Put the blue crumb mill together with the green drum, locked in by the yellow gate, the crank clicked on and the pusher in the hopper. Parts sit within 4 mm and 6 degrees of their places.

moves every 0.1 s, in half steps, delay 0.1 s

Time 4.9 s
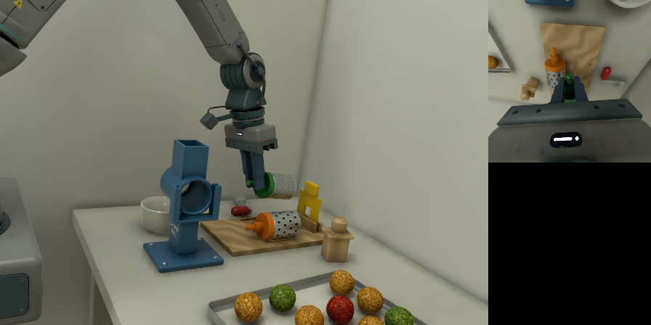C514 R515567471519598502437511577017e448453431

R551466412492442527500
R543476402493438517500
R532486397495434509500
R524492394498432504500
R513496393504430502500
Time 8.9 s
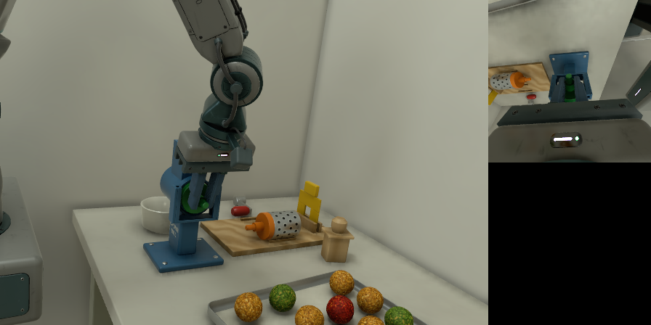C514 R488565429484594530412500452017e448443383

hold
hold
R495498504502500501513
hold
R498500504
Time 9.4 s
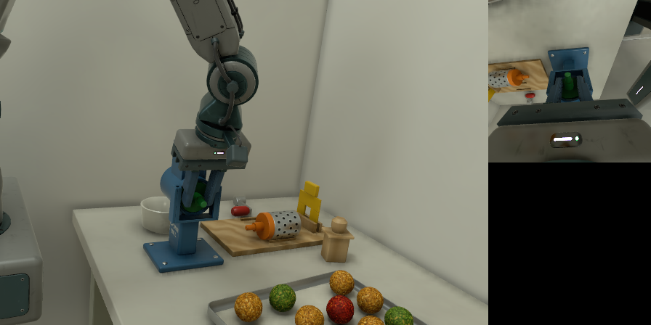C514 R487565430484594531412500452030e447443384

hold
R500500500
hold
hold
hold
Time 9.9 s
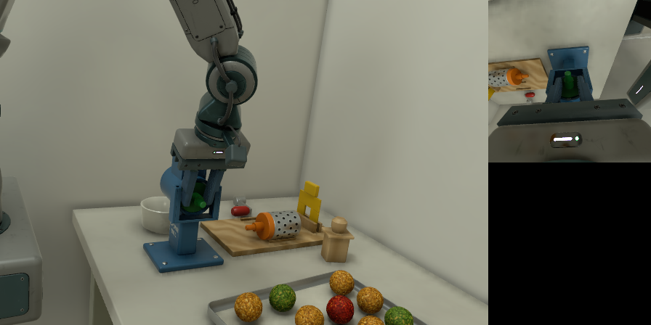C514 R487565431484594531412500452030e447443384

R505470491
R512440482
R524430481498504499500
R536440493497512501500
R562454516497530501500
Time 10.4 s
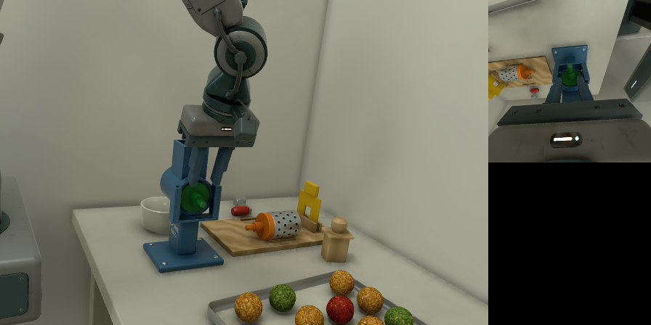C514 R490554428484594531411500454030e440440385

R583466539496546500530
R592480565493558501500
R593494584492564502500
R587506594492568502500
R581512597493568501500
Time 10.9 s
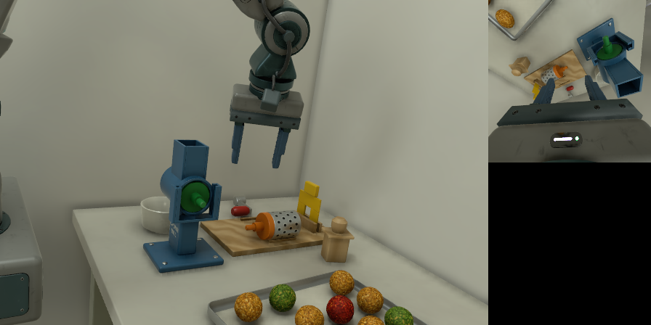C514 R512548442497596529400497499060e447443390

R576518602493568501500
R573522604495568502500
R570526605494568503500
R566526603492568502500
R565526602493566501500
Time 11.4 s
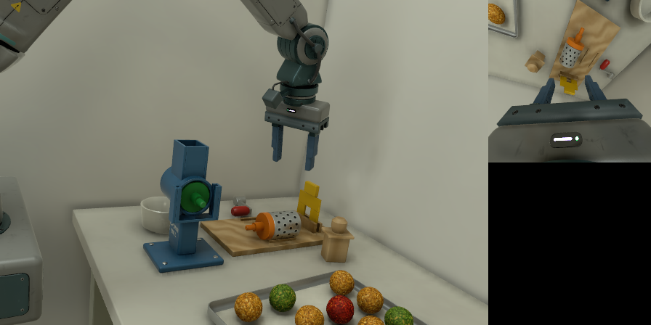C514 R531553469510598520418497557060e461453410

R560524595493562501500
R549520573495550502500
R534514551497534501500
R516506525498518499500
hold
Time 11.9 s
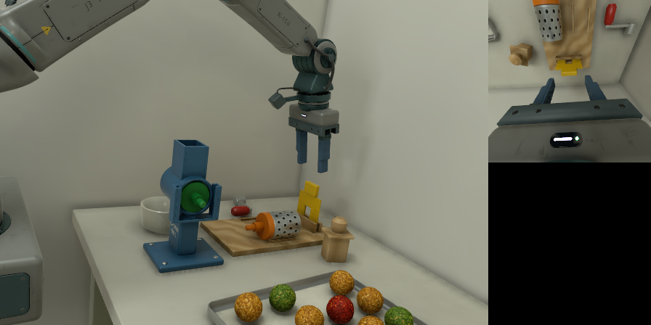C514 R544558488515599509450499587060e468469433

hold
hold
hold
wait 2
R505522498
R510542499
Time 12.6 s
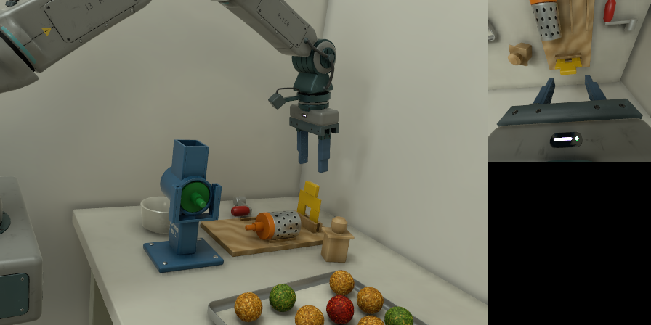C514 R544558488515598508451500587060e468470434

R510552499502498501500
R505546498
R501540498
R500536500
R500522500
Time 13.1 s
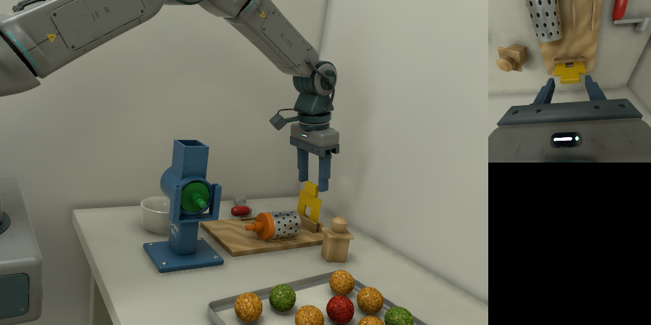C514 R545569488515598509450499587060e472475436

R500508500
hold
R500500500500500500460
R500498500500500500460
R500498500500500500460
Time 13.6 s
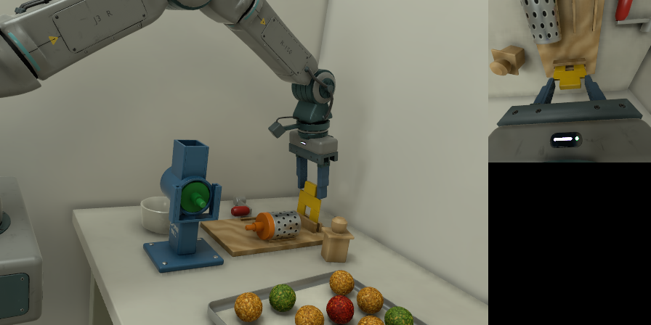C514 R545572488515598509450499587045e472477436

R500500500500500500490
R500500500500500500490
R500500500500500500490
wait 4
R499468497
R498436495
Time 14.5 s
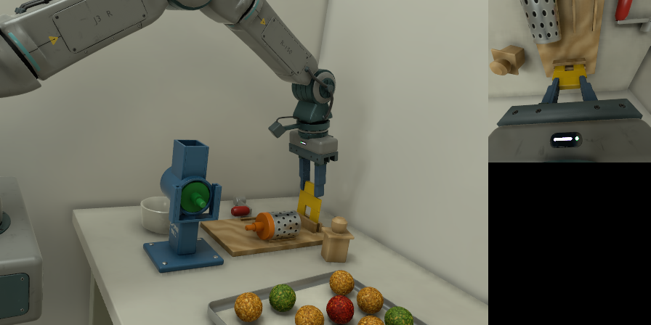C514 R545572488515598509450499587039e472477436

R497412480500492500500
R494408462500484500500
R490402440500472500500
R485398423500464500500
R478400415500458500500
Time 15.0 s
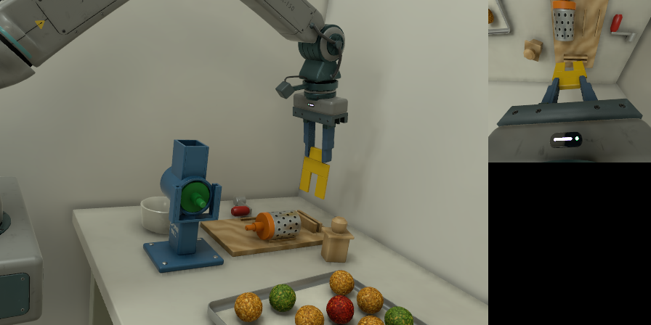C514 R544551481514598511441499580039e467465427

R473406412500456500500
R464414407499452502500
R456424405497448501500
R444444407500442500500
R429466413500438500500
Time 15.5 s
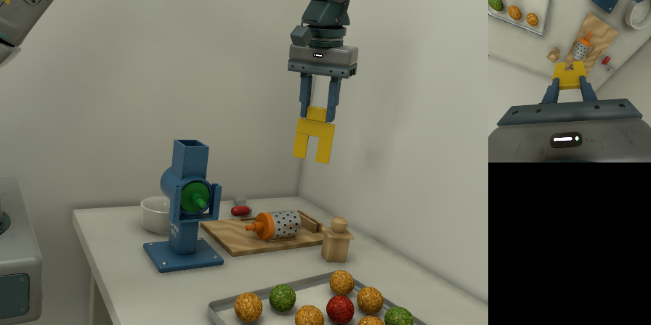C514 R536527457509598516413500549039e456449407

R415490421499436502500
R403506432497436501500
R391516445497436501500
R384520454500438500500
R383524463500440500500
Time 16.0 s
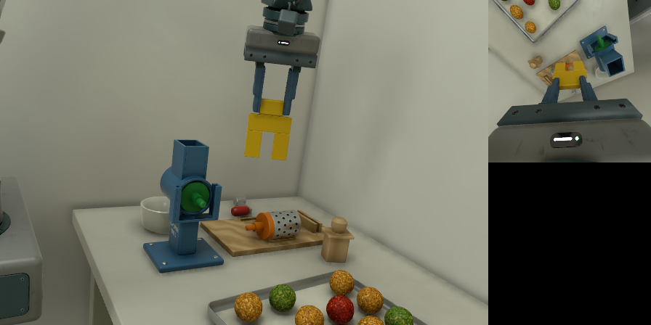C514 R510525437498598518401500489039e437439395

R388524470499446502500
R413520479499458502500
R441514488499472502500
R471508495500486500500
hold
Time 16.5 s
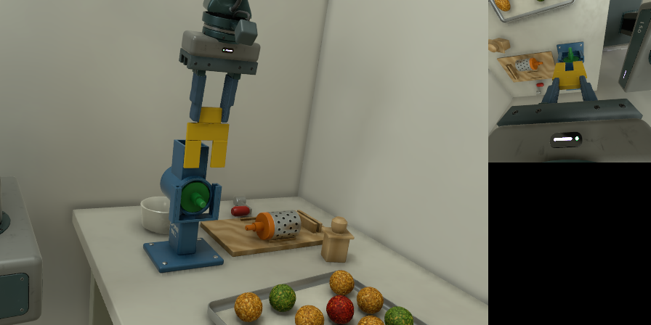C514 R488530431492598516412500453039e419435394

hold
hold
hold
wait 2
R499512502497500501500
R497522505
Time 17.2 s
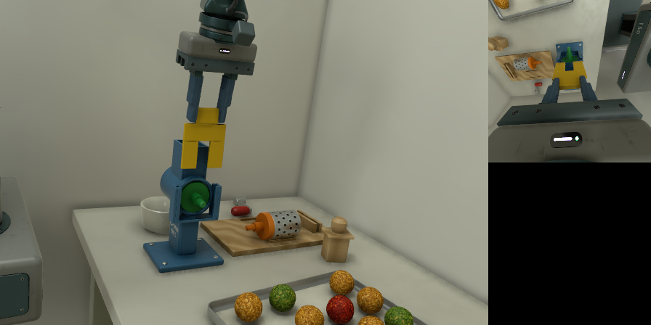C514 R487530431492598516412501452039e418435394

R497524505
R497522505
R497520505
R497522505
R498524504
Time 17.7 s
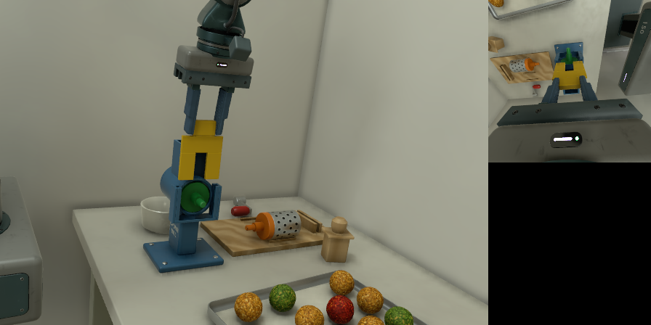C514 R487536432491599515412500452039e421435394

R498526499
R500518500
hold
R500500500
hold
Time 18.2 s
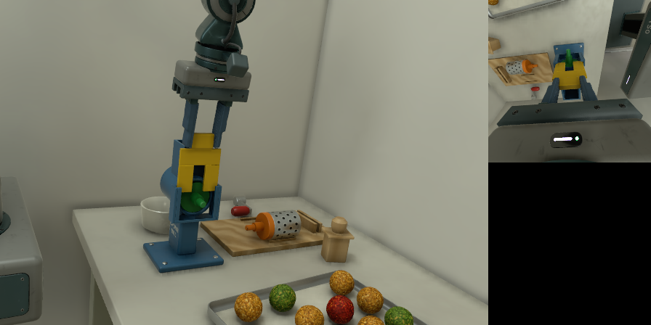C514 R486541432492599515412500452039e424435394

R501504498
R500526500
R500548500
R500556500
R500550500
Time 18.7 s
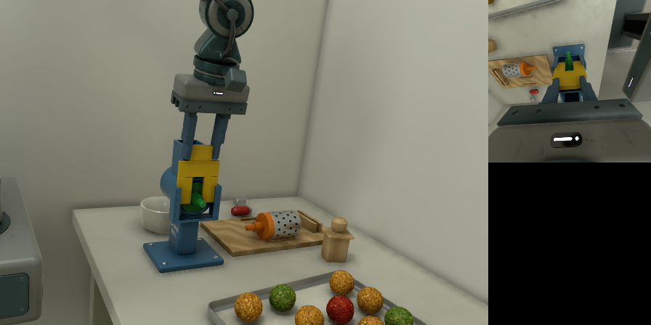C514 R486546432491599515412500452039e427436394

R498530499
hold
hold
R500502500
R500502500499500502515
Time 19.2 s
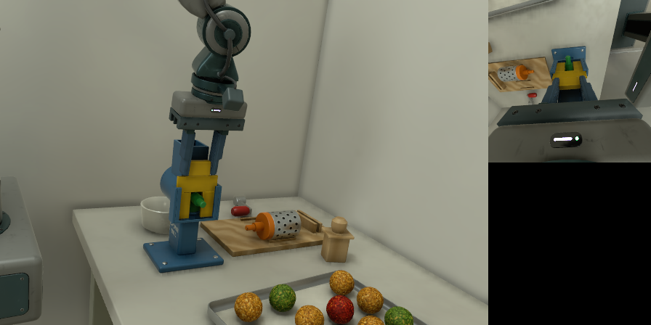C514 R486553432492599515412500452039e432437395

hold
hold
hold
hold
hold
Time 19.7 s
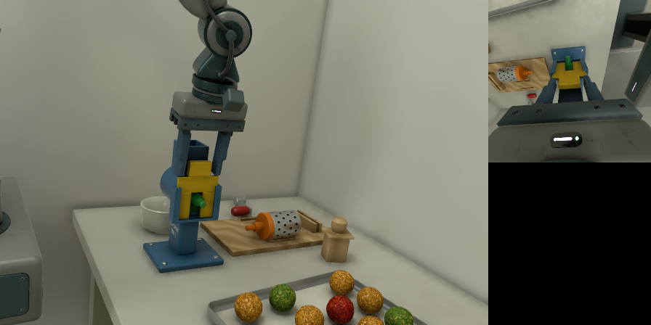C514 R486553432491599515412499452054e432437395

hold
hold
R500470500
R500440500
R501424503
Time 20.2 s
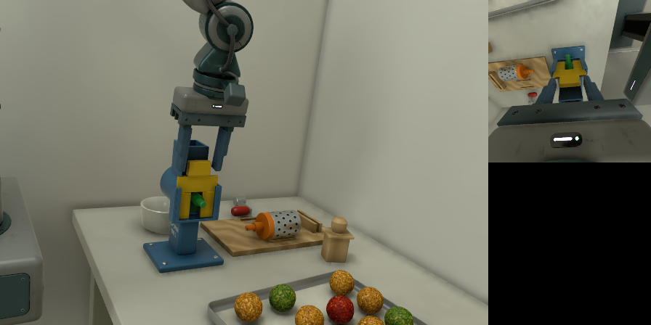C514 R486551432491599514412499452054e431437395

R502426508500504500500
R510438528501514503500
R514456553503528504484
R523476583502544505500
R530492603502556508500
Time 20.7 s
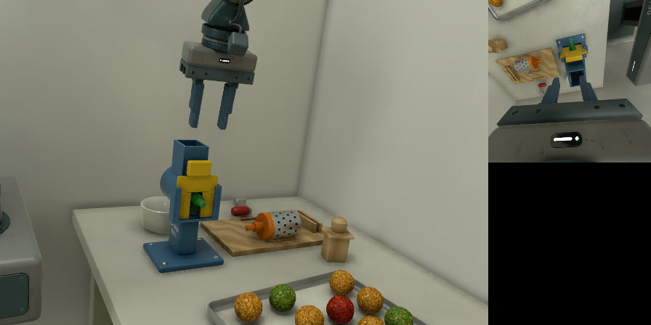C514 R488533440492598517406498465038e423435395

R533510614502560508500
R533526614504560509500
R530544610505560507500
R531556606506558506500
R530566603507556504500
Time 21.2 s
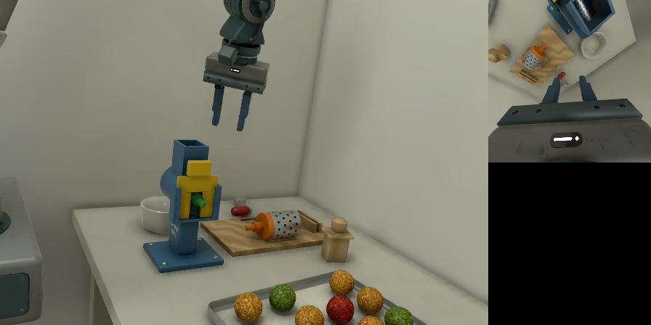C514 R496539469495597522402491518038e440440403

R529572601507554504500
R529578596507554504500
R528582593508552502500
R528584591508550502500
R528584591508550502500
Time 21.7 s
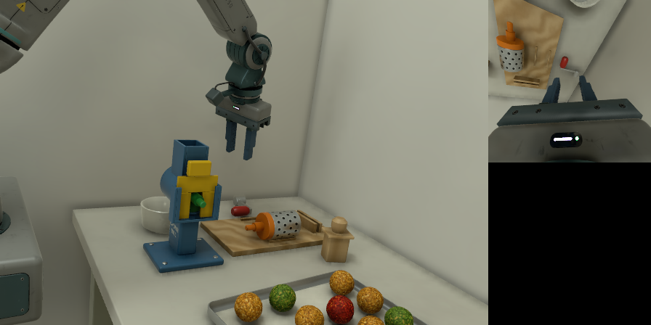C514 R504559495503596528422485560038e454452421

R528582586507548504500
R524576580506544501500
R522560560504536500500
R514540540504524500500
R510520519503512499500
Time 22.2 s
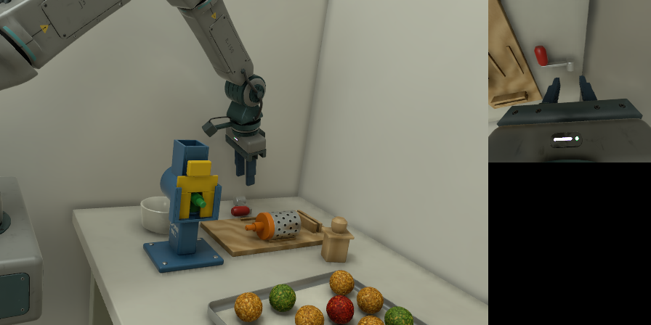C514 R509577515512595530450480584038e458467442

R504506505
hold
R499498497500500500500
hold
R500500500
hold
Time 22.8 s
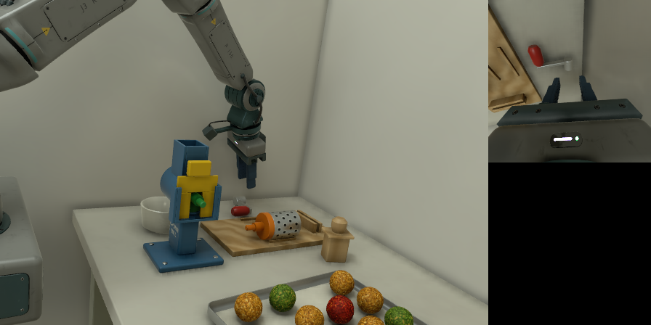C514 R510579516513595530452479586038e458470445

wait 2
R501518503500502500500
R501538507
R500548509500502500500
R500542509
R496536507
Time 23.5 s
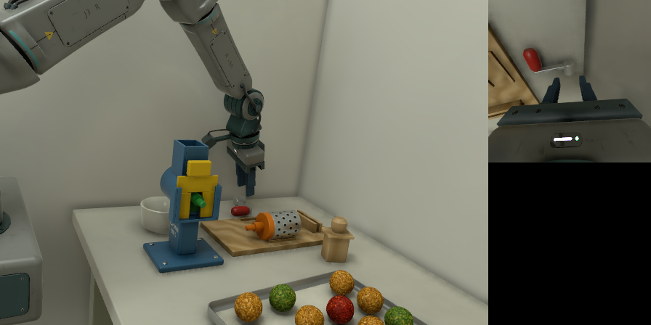C514 R510584517513595530453479586038e460474447

R496532507
R498518504
R500506500
hold
R500500500500500500462
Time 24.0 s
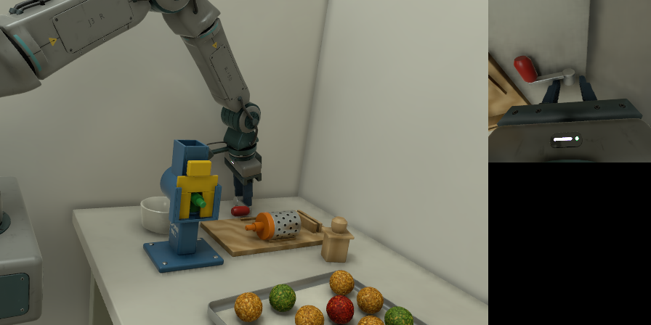C514 R510592519513595530454479586038e461478450

R500500500
hold
hold
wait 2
R503470495
R508442486
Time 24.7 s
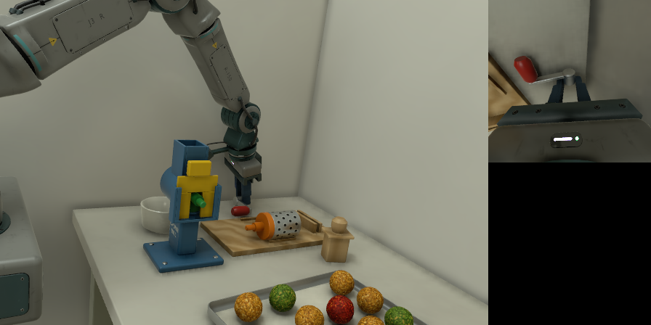C514 R510592519513595530454479586023e461478450

R512428470500492500500
R517432452498484499500
R526434428497472496500
R529436406496460495500
R528442392496454495500
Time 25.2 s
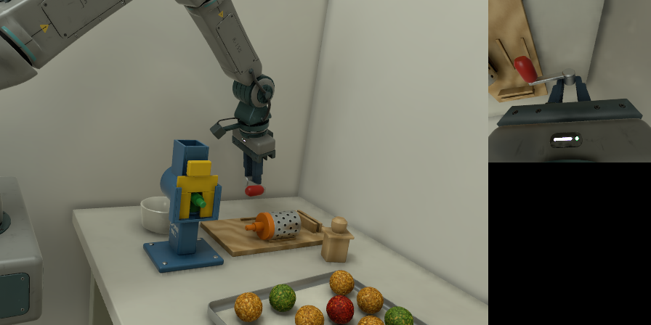C514 R513575509511595530444481581023e461467438

R522448386496450495500
R514456384496448495500
R508462381496448495500
R502470380497446494500
R498478380497444494500
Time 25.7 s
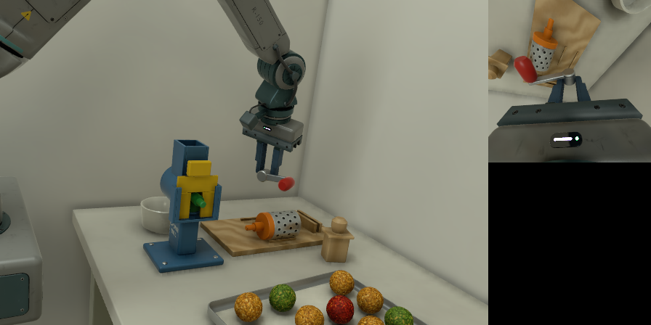C514 R519562479502595531414487549023e465456412

R490486378497444494500
R485492378499444493500
R476496377499442493500
R471500379498442492500
R459502384498444492500
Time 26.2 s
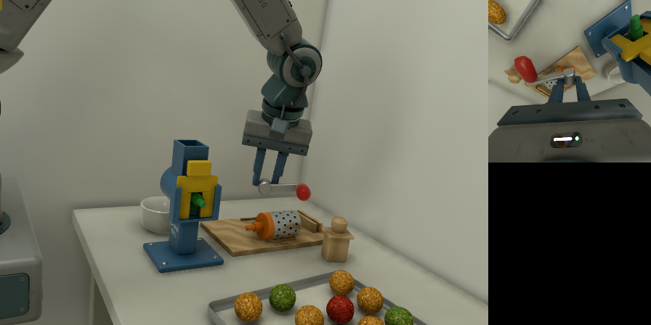C514 R515559444493596528400494495023e461451390

R448502391499446493500
R432504408498452495500
R421504431498462495500
R427504462499476497500
R445504483500488500500
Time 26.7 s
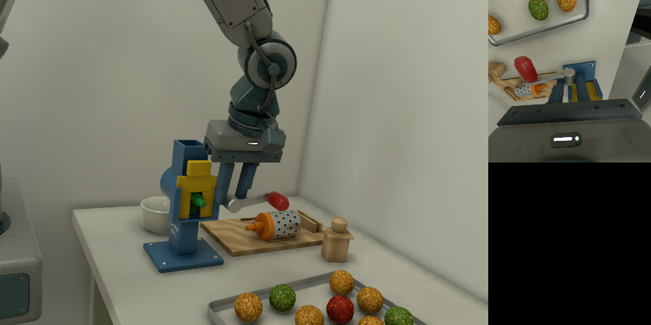C514 R499560421488597523411500455023e449444378

R472502496
R491500500
hold
hold
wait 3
R496512511
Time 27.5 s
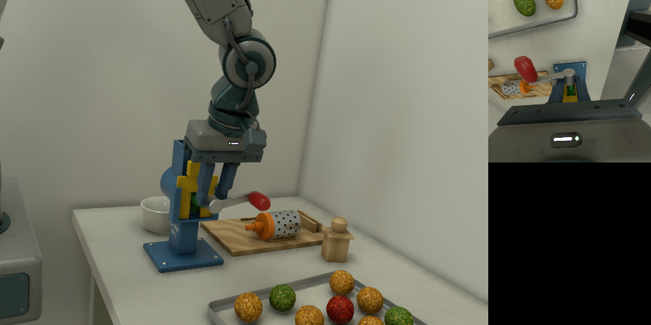C514 R493560420487596523412499452023e444442378

R491522520
R489520524
R487508523
R487502523
R488500521
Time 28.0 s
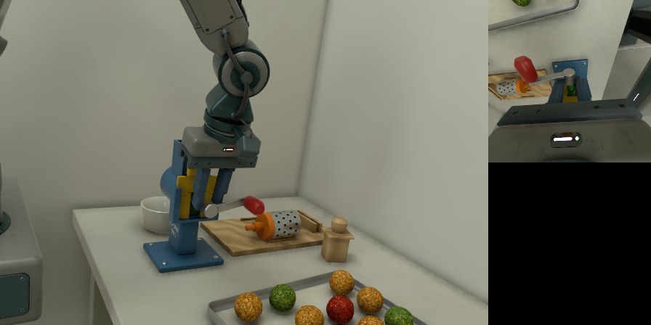C514 R492564423487596523412499452023e447443380

R493500512
R498498504503500499500
hold
hold
hold
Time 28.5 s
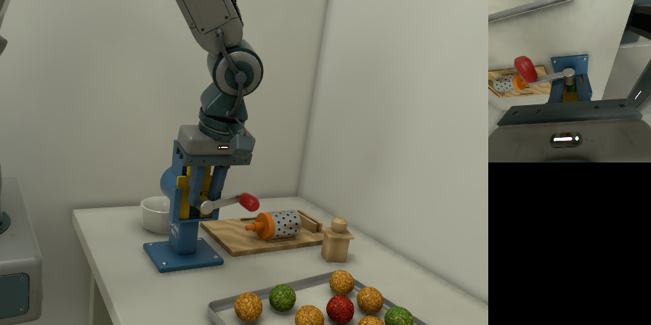C514 R490564427487596524412500452023e446443380

R495500509
R490500518
R488500521
R490500518
R490500518
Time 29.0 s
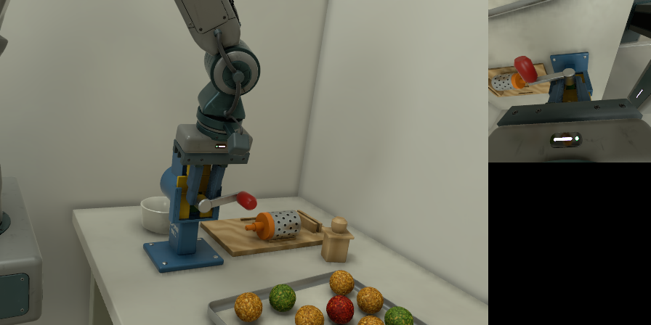C514 R489564428488596523412500452023e446443382

R490500518
R490500518
R490500518504498502500
hold
R494500511
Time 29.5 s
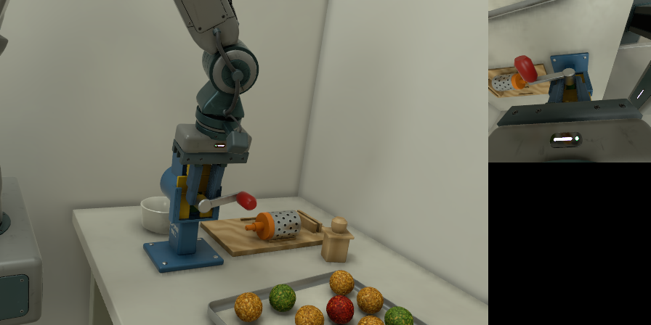C514 R489564429488597522412500453023e446442382

R498500504
R502500496
R506500489
R506500490
R505500491500502500500
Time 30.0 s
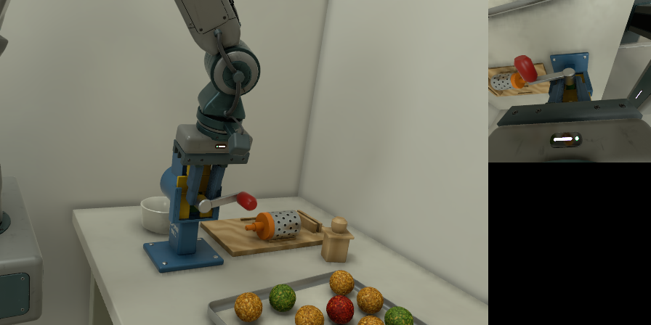C514 R489564428487596524413500451023e447443381

hold
R503500495
hold
R499500502
R496500507
